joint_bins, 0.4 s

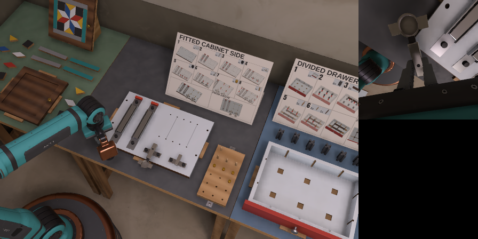R joints 32 -19 122 1 77 108, 393 -203 73, 0 1 -100, 64 -77 -1, 18. Camera -249 -678 1425, 51 11 -85, 21 -98 -1

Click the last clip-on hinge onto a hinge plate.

154 142 118 129 125 1 0
